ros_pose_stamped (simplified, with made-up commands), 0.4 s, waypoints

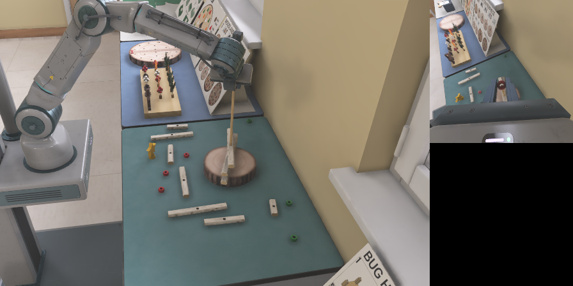R 640 -65 336, 25 66 -71, 93 -36 -1, 19. Camera 384 -1112 910, 15 79 -59, 98 -18 2
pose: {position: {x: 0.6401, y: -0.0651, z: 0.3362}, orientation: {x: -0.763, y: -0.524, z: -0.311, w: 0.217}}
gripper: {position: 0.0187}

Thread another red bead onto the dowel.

pose: {position: {x: 0.6402, y: -0.0645, z: 0.2414}, orientation: {x: -0.762, y: -0.525, z: -0.312, w: 0.216}}
gripper: {position: 0.0099}
